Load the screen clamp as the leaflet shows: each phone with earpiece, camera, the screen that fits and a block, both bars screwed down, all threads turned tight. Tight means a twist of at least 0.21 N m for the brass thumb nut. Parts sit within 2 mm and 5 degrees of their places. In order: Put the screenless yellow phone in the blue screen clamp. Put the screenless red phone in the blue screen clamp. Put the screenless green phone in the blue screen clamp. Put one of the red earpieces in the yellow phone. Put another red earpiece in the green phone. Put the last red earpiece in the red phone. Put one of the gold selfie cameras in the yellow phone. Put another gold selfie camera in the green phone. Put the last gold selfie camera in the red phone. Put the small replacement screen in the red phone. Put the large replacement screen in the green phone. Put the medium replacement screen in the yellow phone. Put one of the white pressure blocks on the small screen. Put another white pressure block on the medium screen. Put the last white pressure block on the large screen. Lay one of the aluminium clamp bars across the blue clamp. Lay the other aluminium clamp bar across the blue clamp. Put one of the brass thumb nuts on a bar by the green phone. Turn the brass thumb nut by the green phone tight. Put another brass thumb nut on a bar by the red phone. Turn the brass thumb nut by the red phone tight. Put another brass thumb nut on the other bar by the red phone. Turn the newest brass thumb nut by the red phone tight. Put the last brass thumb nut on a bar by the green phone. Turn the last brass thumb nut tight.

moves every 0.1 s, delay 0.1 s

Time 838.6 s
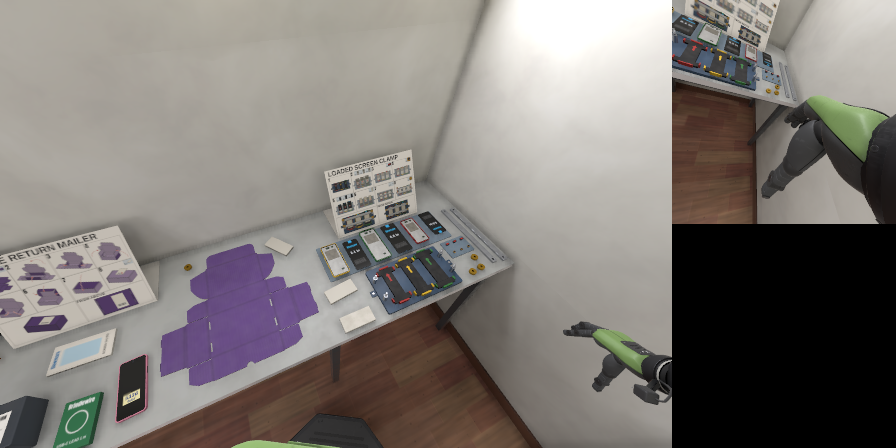C548 R647661289500600500509500600096t515488623i521606624m504606625r487607622e627557223 E506548

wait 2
Ri501500500r500489501
Ri502500500m501500500r500458494
Rm502500500r502437467
Rm502500500r503451448
Ri501500500r502480459
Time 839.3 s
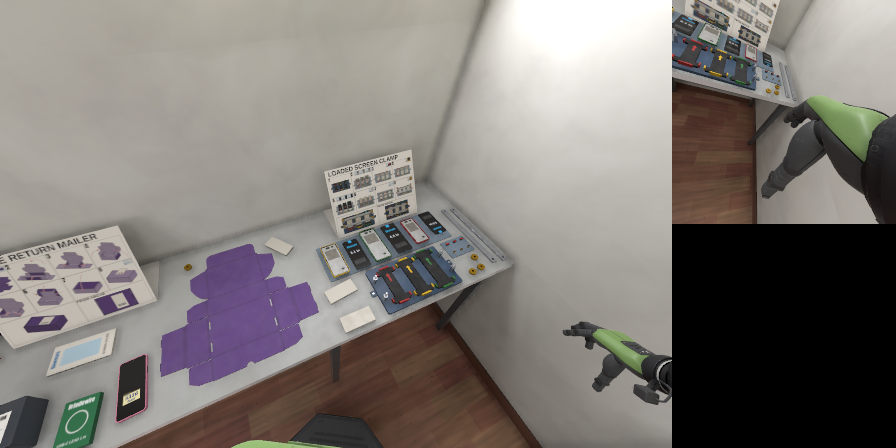C548 R647661289500600500509500600096t515488623i523605624m505606625r488560612e627557223 E506548

Rr501497481
Rr500499493
Rt500501500i500499500m500499500r500501495
R502501500501503500500t500509501i500492501m500491500
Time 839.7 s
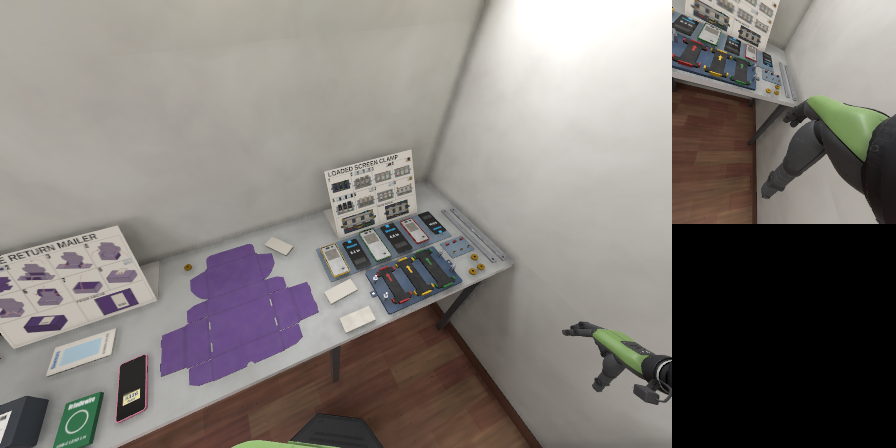C548 R647661289500600500509500600096t515488623i524605624m506606625r490539570e627557223 E506548

R506502499503507499500t500510501i500492501m500489500
R511503498505511499500i500493501m500495500
R514505497506514499500t500502500i500499500
R515507496507516499500t500507501i500495500m500496500r500500499
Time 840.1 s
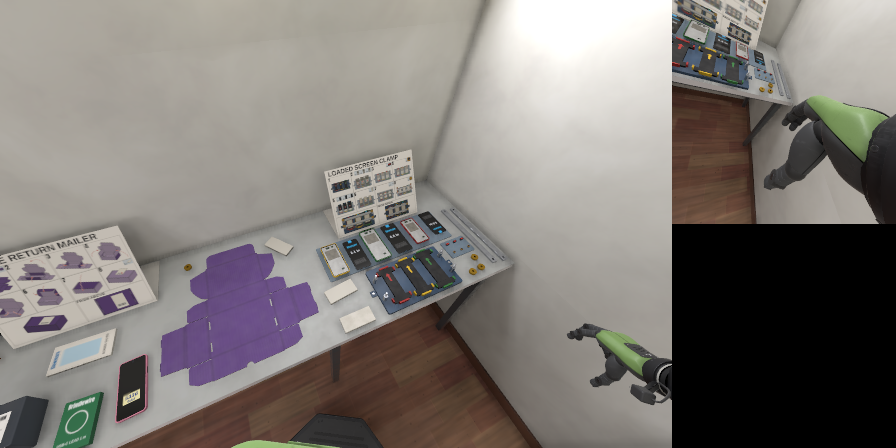C548 R649662289501600504518496598084t515498624i524597626m506597625r490541566e627560220 E506548

R514508496507517499500t500501500i500499500m500498500r500499500
R514509497507518500500t500499500
R513510497506518500500
R513511497506518500500
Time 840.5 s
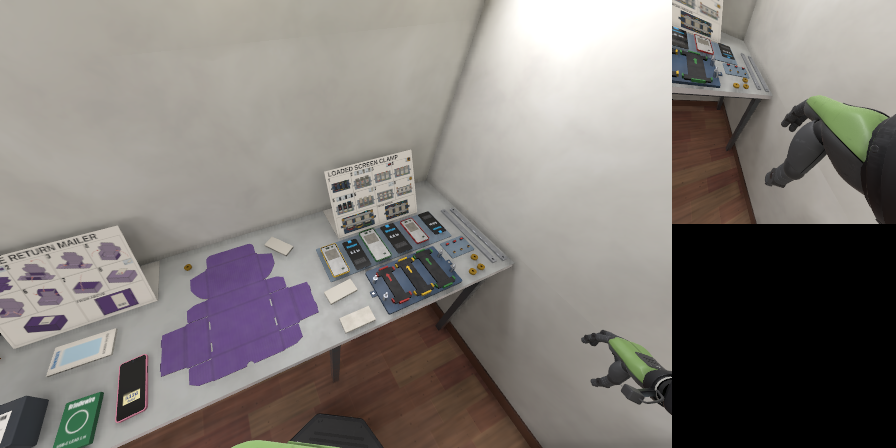C548 R655665288503599513541487590080t515500624i524595626m506595625r490540566e624569212 E506548

R513511498505518499500
R512511499505518500500
R512511500505518500500
R513511500504518500500
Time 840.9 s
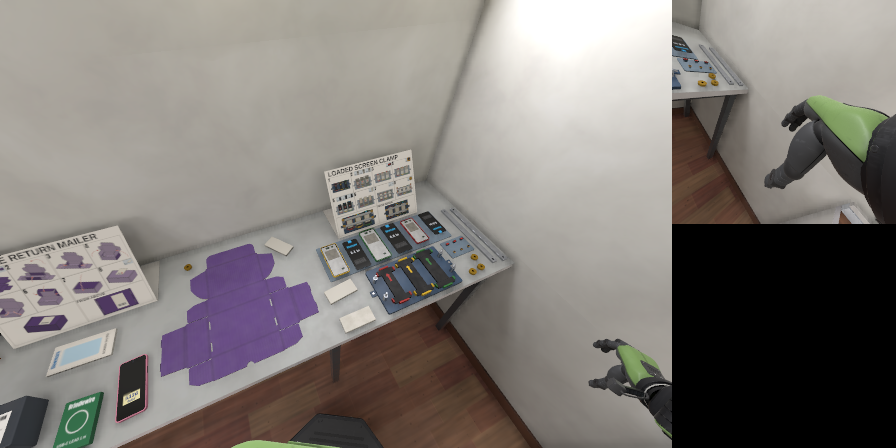C548 R661669287507598519562481576082t515498624i524595626m506596625r490540566e619580208 E506548

R512512501504518500500
R512512501504518501500
R511512501503519501500
R511511501502519501500
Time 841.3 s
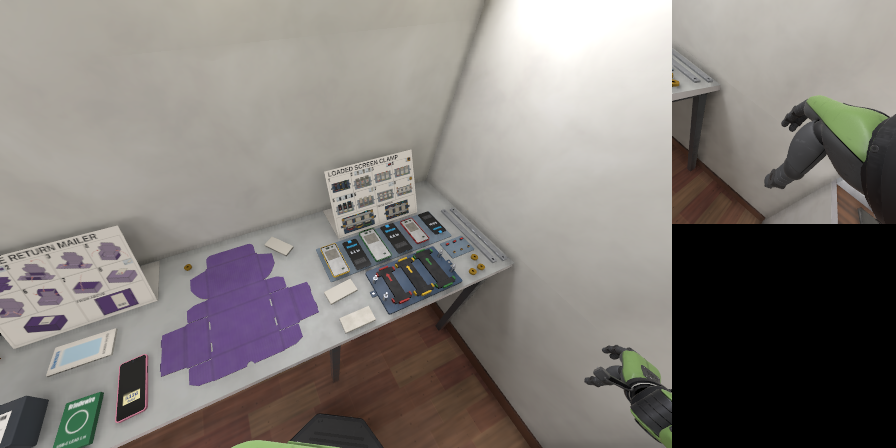C548 R666674287511597522580478556082t515498624i524595626m506596625r490540566e614591208 E506548

R510511502502518501500
R510510502502518502500
R509510502501519502500
R508509502501519502500
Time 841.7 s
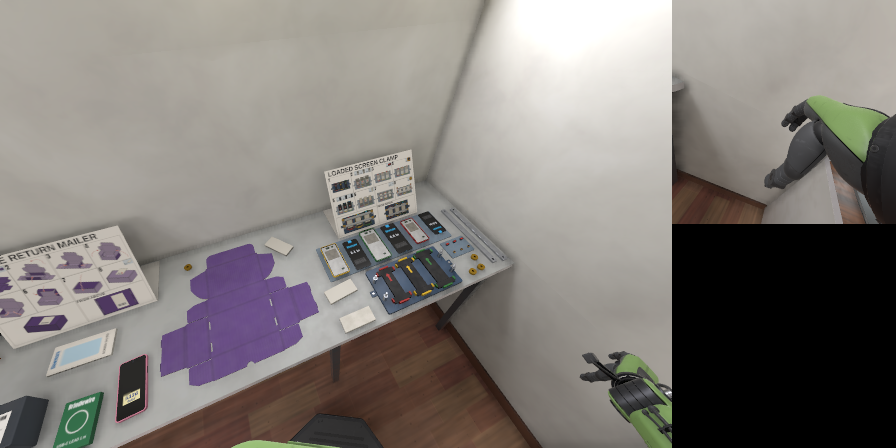C548 R670679287515596522592478532082t515498624i524595626m506596625r490540566e609600213 E506548

R506509502500518503500
R505508502500518503500
R504507502500518503500
R503506502499518504500
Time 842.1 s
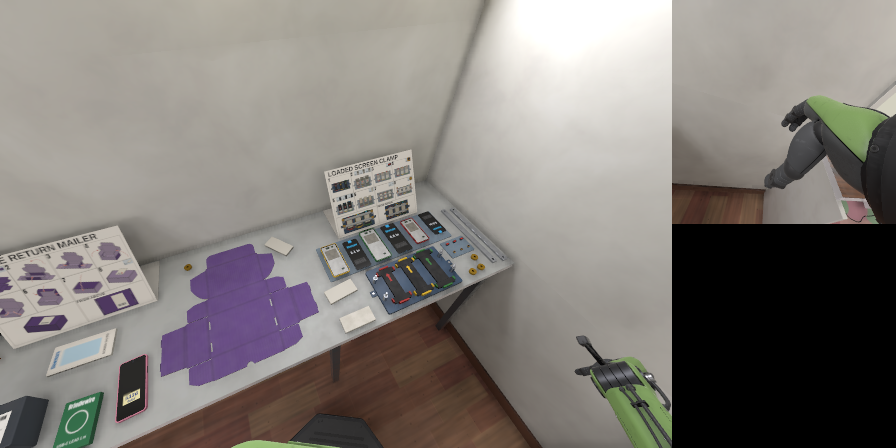C548 R673683288516597518598482507082t515498624i524595626m506596625r490540566e605607222 E506548

R502506501499518504500
R500505501499518504500
R500503500498518504500
R498502500498518505500
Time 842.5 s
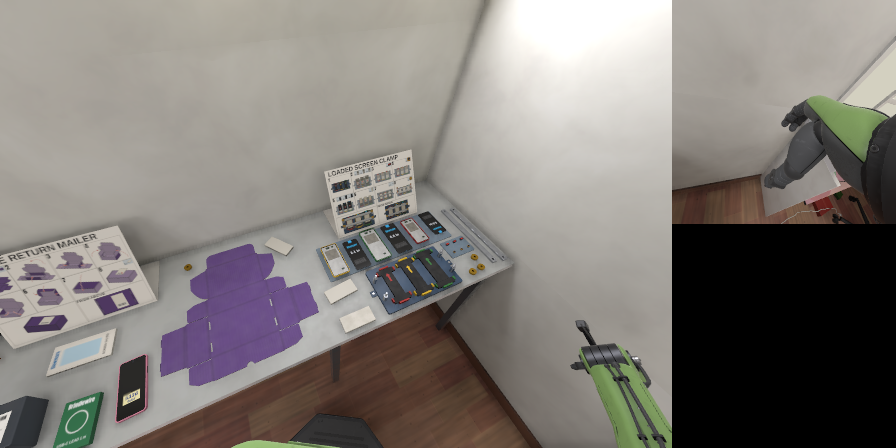C548 R674686288514598513598488481082t515498624i524595626m506596625r490540566e602610232 E506548

R498500500498518505500
R496500499498518505500
R495498499498518505500
R493497498497518506500
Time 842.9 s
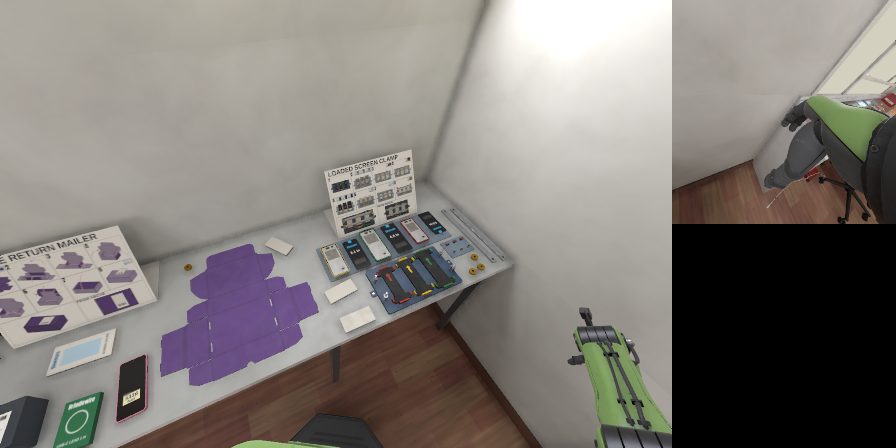C548 R673687288510599508590494457082t515498624i524595626m506596625r490540566e601610243 E506548

R492496499497517506500
R491496499497515505500
R492495499498512504500
R494496499498509503500
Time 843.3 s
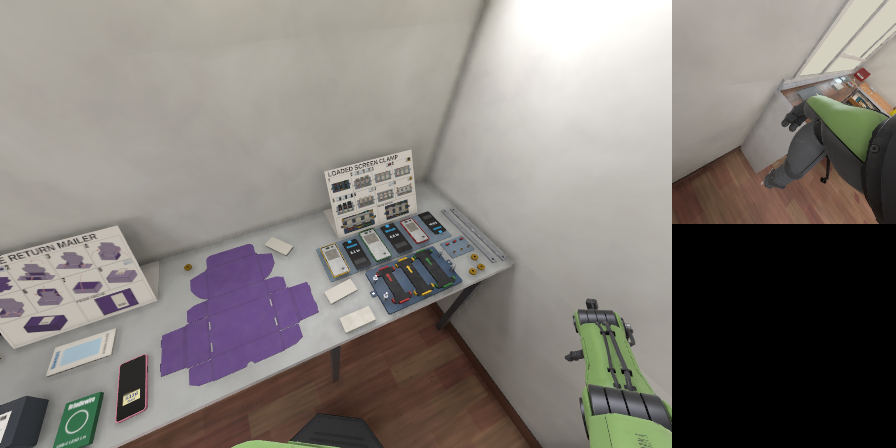C548 R669686287503600502578499437082t515498624i524595626m506596625r490540566e600607254 E506548

R496497499499506502500
R497499499499503502500
hold
hold
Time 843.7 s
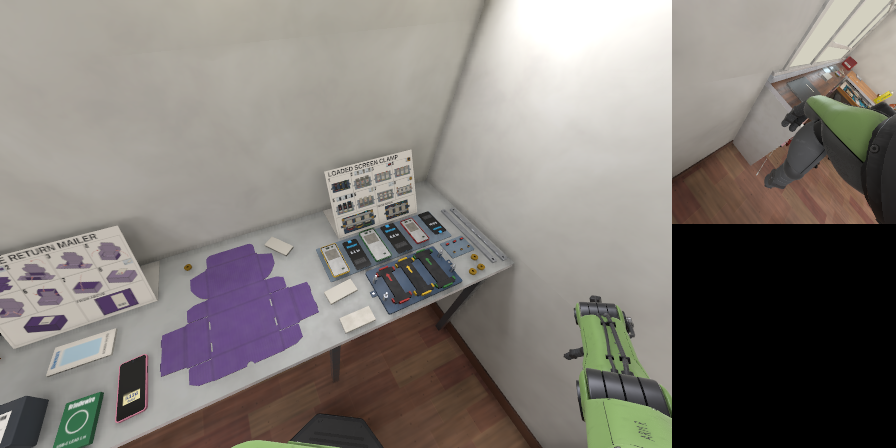C548 R667685287500600500571500430082t515498624i524595626m506596625r490540566e600605258 E506548

hold
B500500502
B500500508
B499500517
B499500527
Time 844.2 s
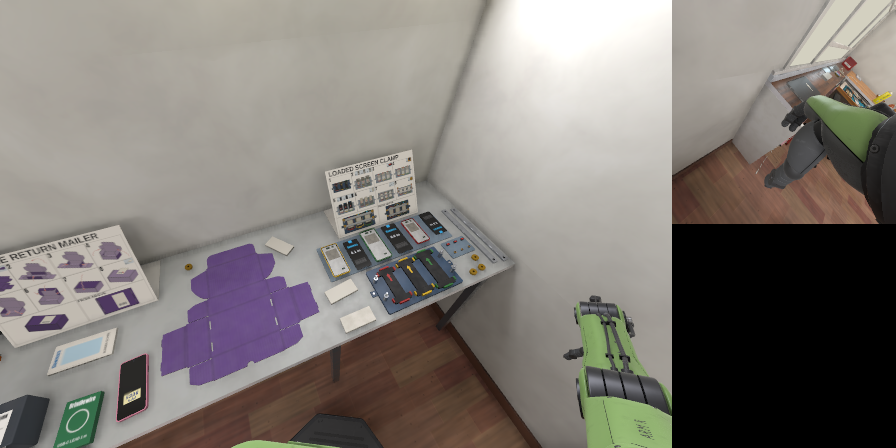C548 R667685287499600500571500430082t515498624i524595626m506596625r490540566e600605259 E506548

R499499502 B498500535
B498500543
B498500551
R499499500 B498500558
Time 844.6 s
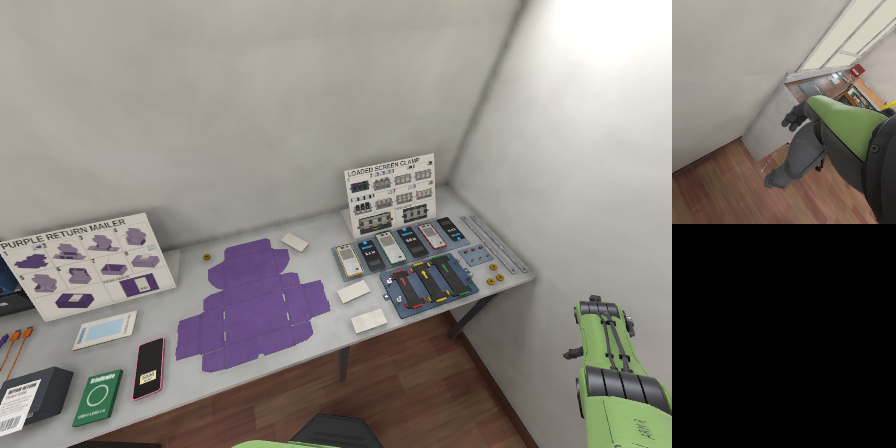C548 R667685287499600500571500430082t515498624i524595626m506596625r490540566e600605259 E506548

B497500564
R499500501 B496500570
B496500575
B497500579
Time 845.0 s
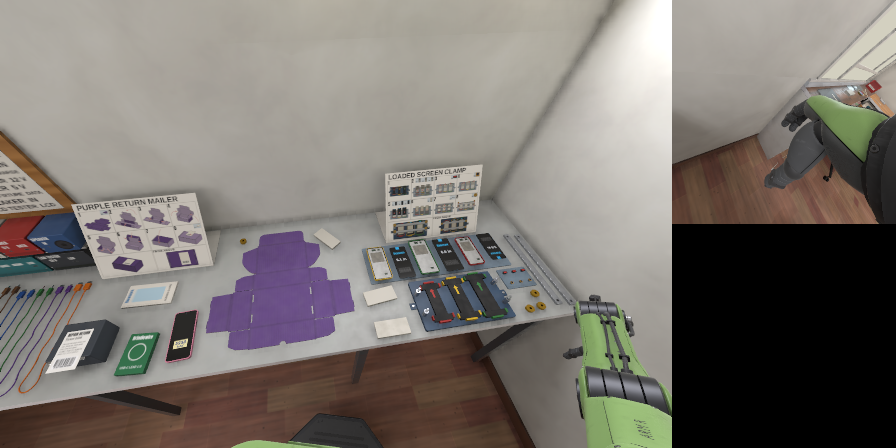C548 R667685287499600500571500430082t515498624i524595626m506596625r490540566e600605258 E506548

R499499500 B497500582
B496500585
R499500501 B496500587
B496500588
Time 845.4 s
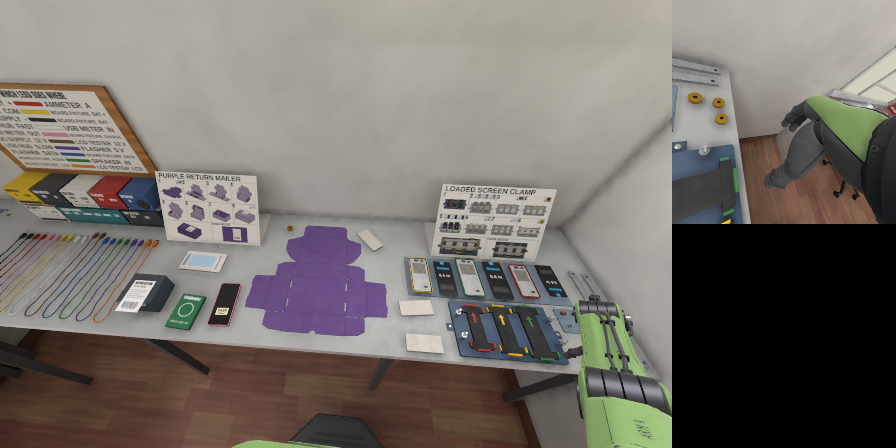C548 R667684288499600500571500430082t515498624i524595626m506596625r490540566e600605258 E506548

B496500588
B496500587
B496500585
B496500582
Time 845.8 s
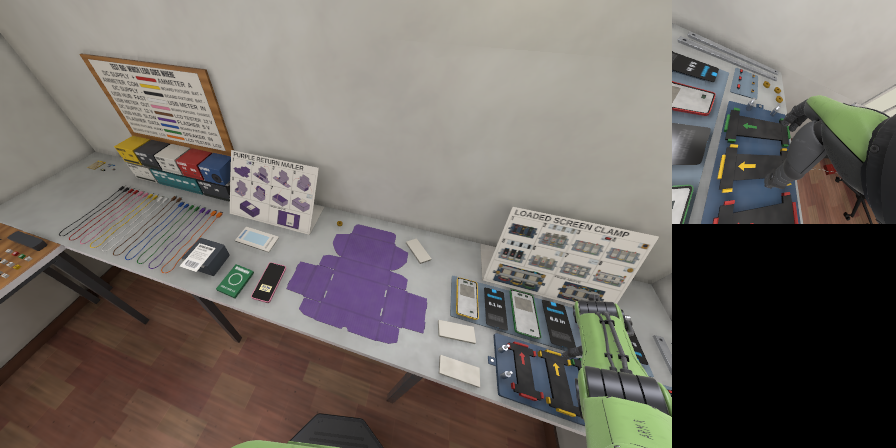C548 R667684288499600500571500430082t515498624i524595626m506596625r490540566e600605258 E506548

B496500578
B497500574
R500500499 B497500569
B497500562
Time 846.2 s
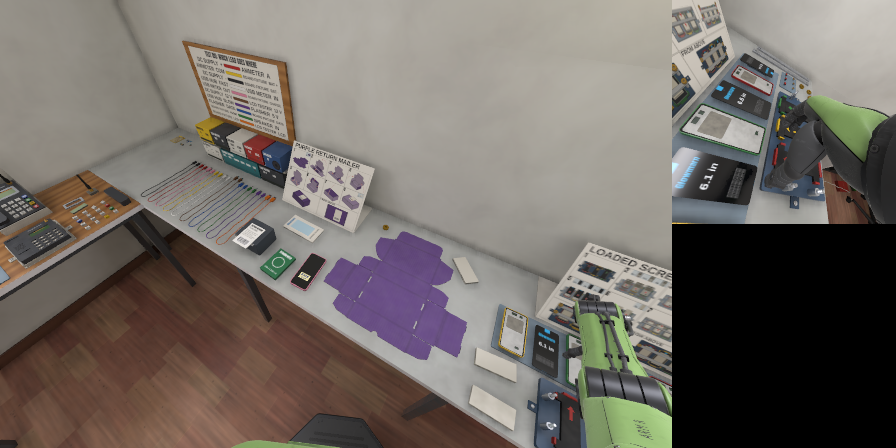C548 R667684288499600500571500430082t515498624i524595626m506596625r490540566e600605258 E506548

B497500554
R501500499 B498500547
B498500540
B498500532
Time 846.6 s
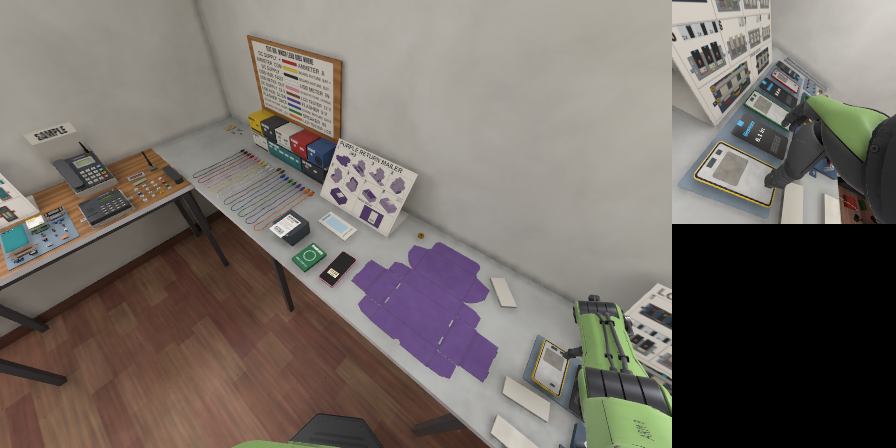C548 R667685287500600500571500430082t515498624i524595626m506596625r490540566e600605258 E506548

B499500523
R501499499 B500500514
hold
R501500499
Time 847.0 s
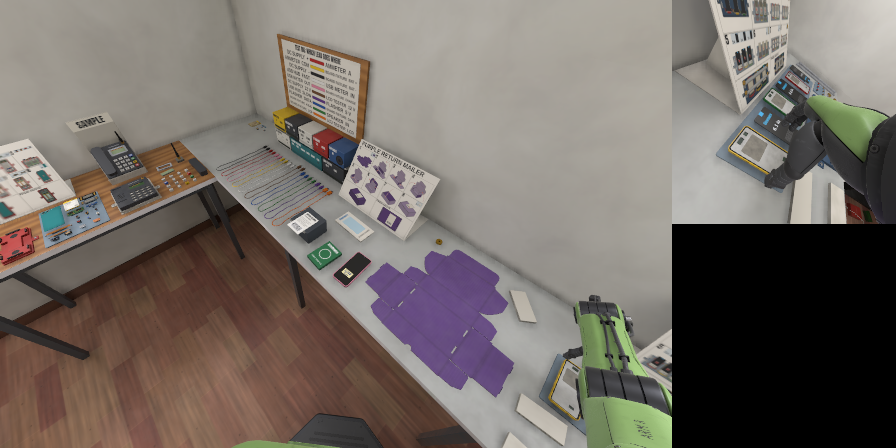C548 R667684287500600500571500430082t515498624i524595626m506596625r490540566e600605258 E506548

hold
hold
hold
hold
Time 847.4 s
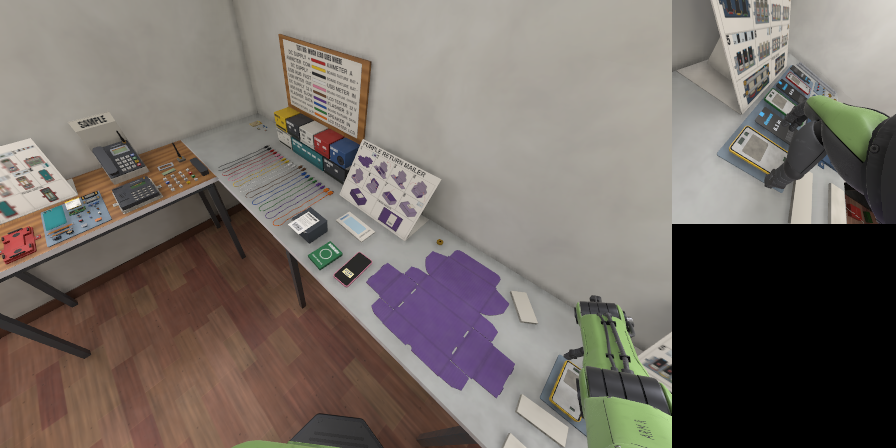C548 R667685287500600500571500430082t515498624i524595626m506596625r490540566e600605258 E506548

E498500
E483501
E456503
E423505
E390507
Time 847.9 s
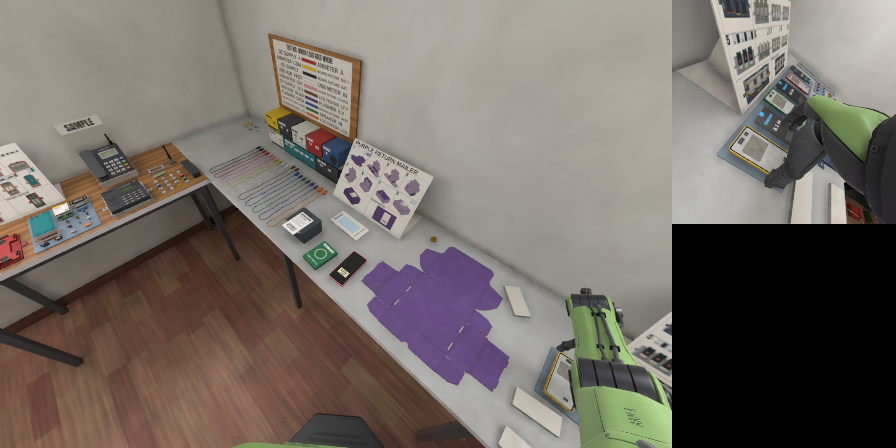C548 R664684297500600500575500434082t515498624i524595626m506596625r490540566e598604264 E502548

E365509
E348510
E343510
E348510
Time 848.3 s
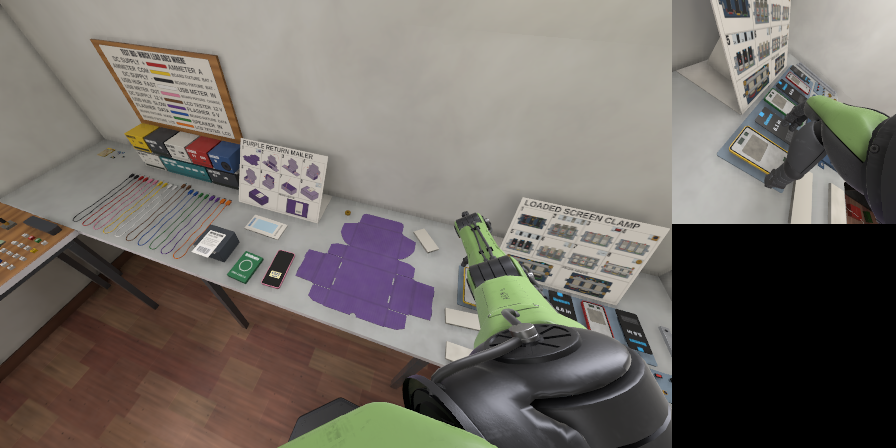C550 R610684367500600500598500478082t515498624i524595626m506596625r490540566e569604307 E474550

E365509
E392507
E427504
hold
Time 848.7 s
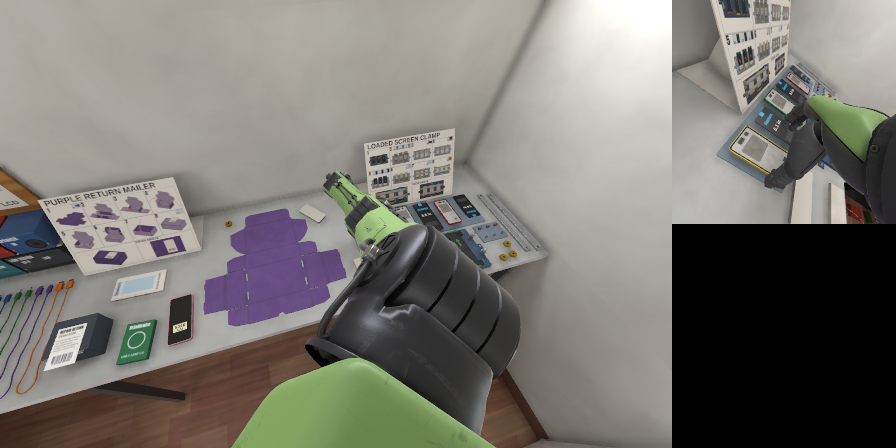C552 R514683406500600500593500536082t515498624i524595626m506596625r490540566e513603333 E440552

hold
hold
hold
hold
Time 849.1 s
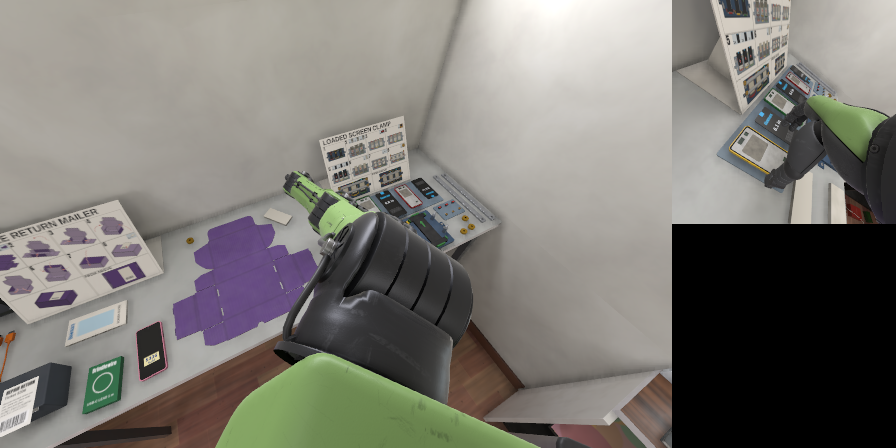C553 R489683406500600500587500549082t515498624i524595626m506596625r490540566e498603334 E432553

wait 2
R500502500
R500509500e500509500
R500517500e500518500
R500524500e500523500
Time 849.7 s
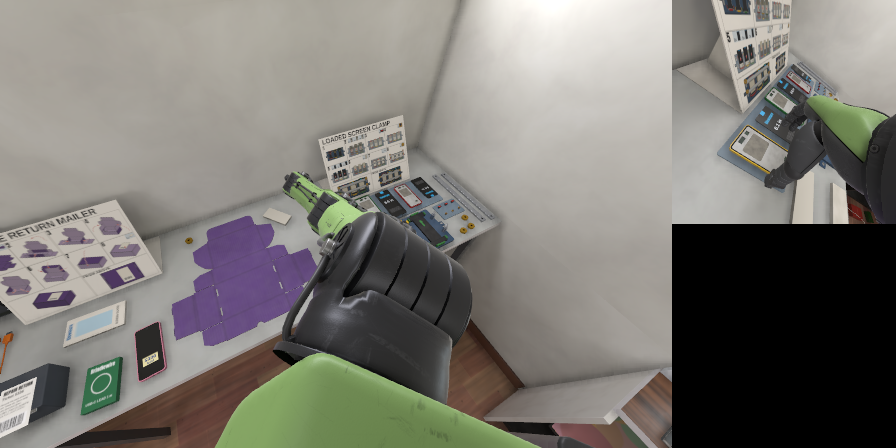C553 R489683406500600500587500549082t515498624i524595626m506596625r490540566e498602334 E432553

R499525501e499523500
R499523500e500523500
R499517500e501520500
R500508500
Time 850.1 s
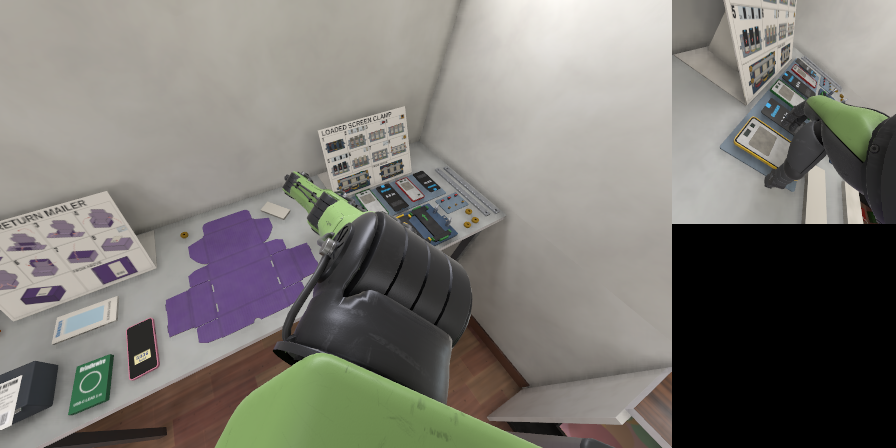C553 R489683406500600499587500549082t515498624i524595626m506596625r490540566e498602334 E432553

hold
hold
hold
R500500499
hold
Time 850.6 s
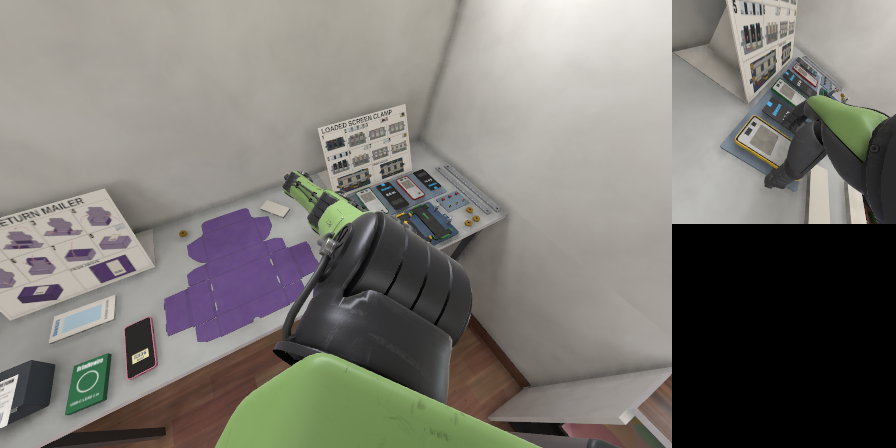C553 R489683406500600500587500549082t515498624i524595626m506596625r490540566e498603334 E432553

R500497500
R500494500e500494500
R500494500e500493500
R500497499e500495500
hold
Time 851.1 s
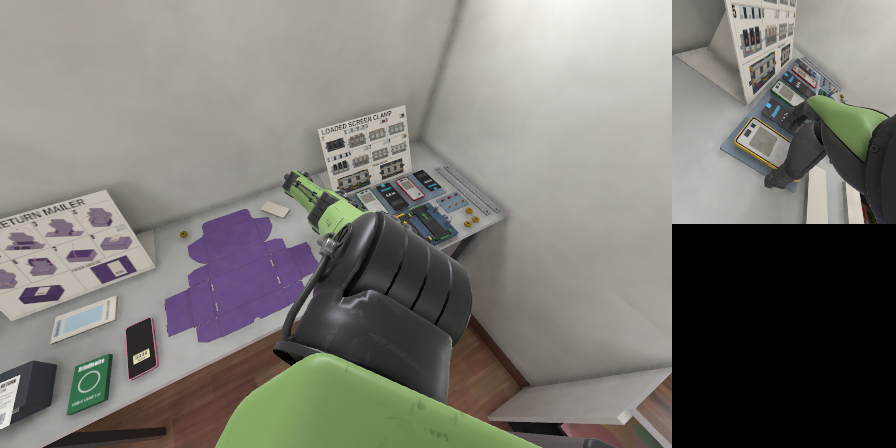C553 R489683407500600500587500549082t515498624i524595626m506596625r490540566e498603334 E432553

hold
R509502503500502500500
R517503505500504500500
R517502505
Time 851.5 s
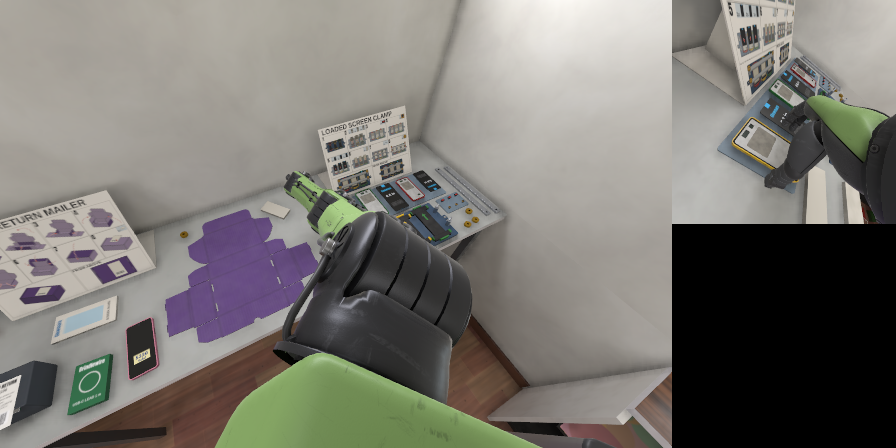C553 R492683407500600499588500547082t515498624i524595626m506596625r490540566e498602334 E432553

R512501503501502500500
R506501501
hold
R500500499500500500500
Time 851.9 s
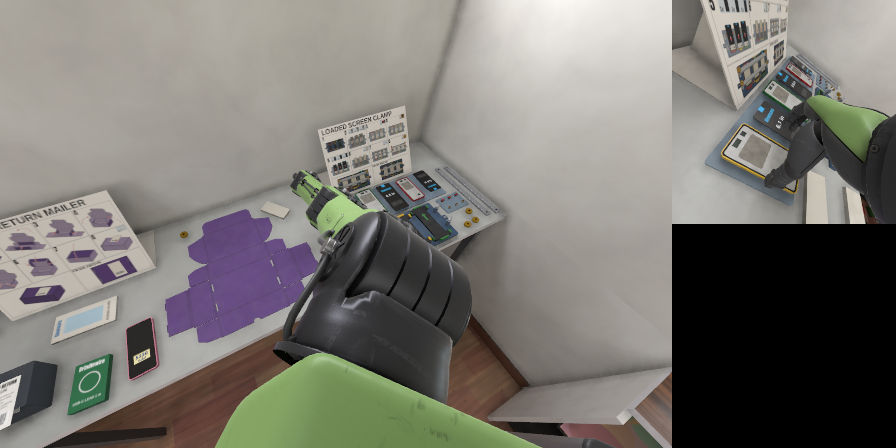C553 R496684408500600500589500545082t515498624i524595626m506596625r490540566e497600336 E432553

hold
hold
hold
R499499499
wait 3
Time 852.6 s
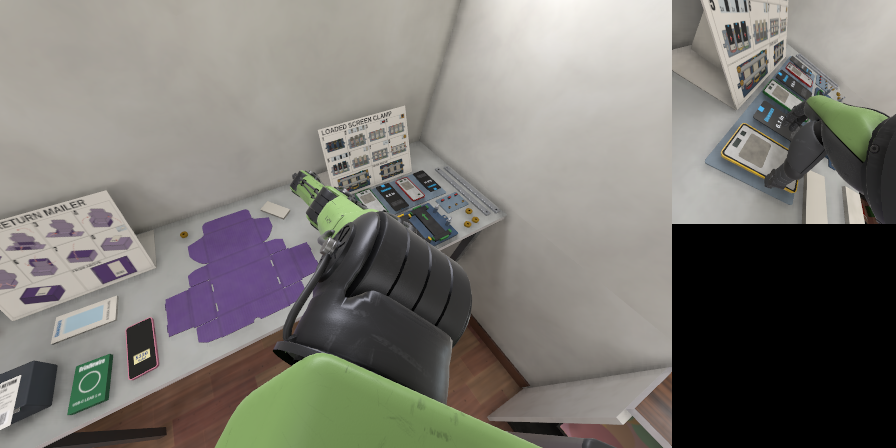C553 R495684408500600500589500545082t515498624i524595626m506596625r490540566e497601335 E432553

R500502500
R500509500e499508500
R500517500e499517500
R500524500e499523500
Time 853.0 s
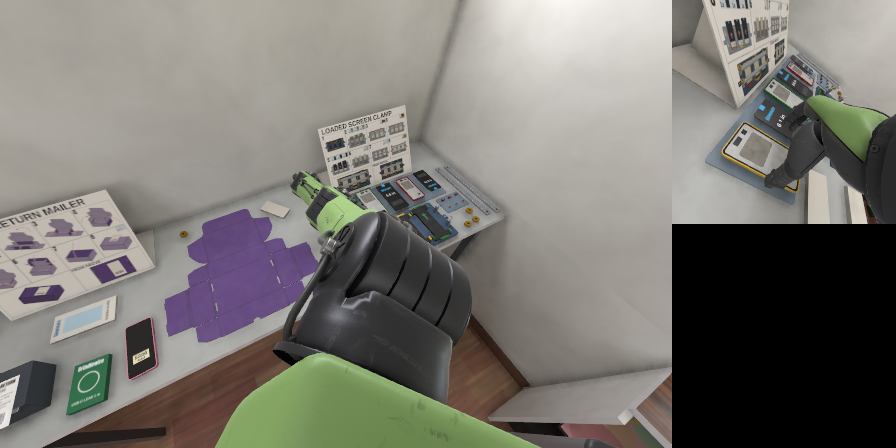C553 R495684408500600500589500545082t515498624i524595626m506596625r490540566e497600336 E432553

R499526501e499523500
R499524501e499523500
R500518500e501521500
R500508500e501512500
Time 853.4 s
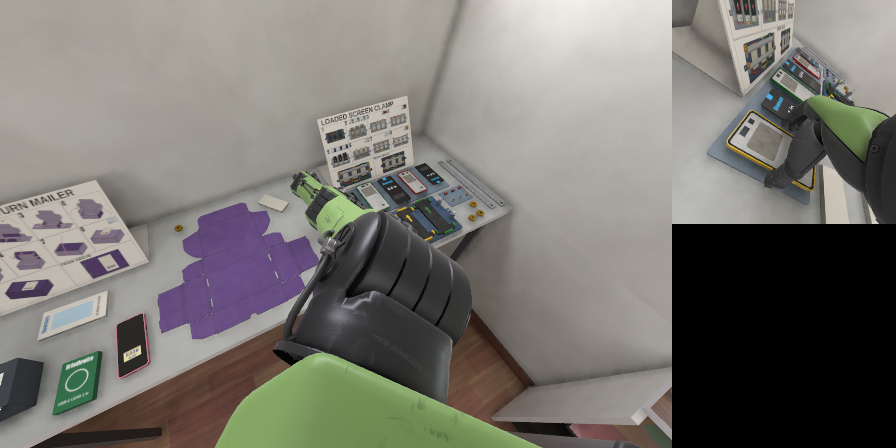C553 R495685408500600500589500545082t515498624i524595626m506596625r490540566e497599335 E432553

Re501504500
hold
hold
hold
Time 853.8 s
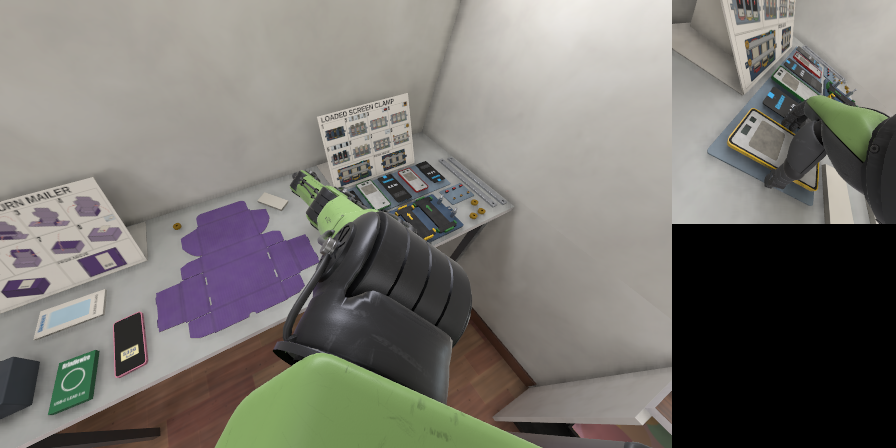C553 R495684408500600500589500545082t515498624i524595626m506596625r490540566e497601336 E432553

Rt500503500i500498500m500497500
Rt500510500i500490500m500490500
Rt500505501i500498500m500498500r500501499
Rt500501500i500500499m500499500r500501500
Rt500503500i500499500m500498500
R500500500t500512499i500494500m500493499r500500498
